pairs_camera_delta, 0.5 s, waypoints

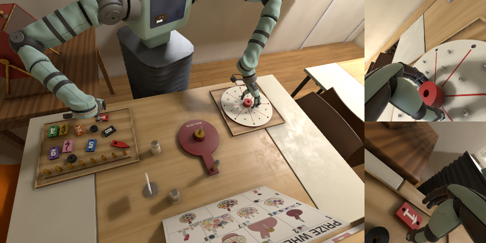R -367 -34 781, -6 55 83, -10 -83 54, 55, tips 13 5 104, 18 74 105, 3 73 105. L 339 -99 892, -7 55 83, -67 -64 37, 57, tips 13 -5 105, 18 -74 106, 3 -75 105. Base. Camera 706, 7 -55 -83

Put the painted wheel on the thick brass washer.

R: position x=+0 y=+0 z=+0 grip=+1 index index_x=+0 index_y=+0 index_z=+0 middle middle_x=+0 middle_y=+0 middle_z=+0 | L: position x=+0 y=+1 z=+1 rotation rx=-0.2 ry=-0.1 rz=-0.1 grip=-8 thumb thumb_x=+0 thumb_y=-3 thumb_z=+0 index index_x=+0 index_y=+4 index_z=+0 middle middle_x=+0 middle_y=+5 middle_z=+0
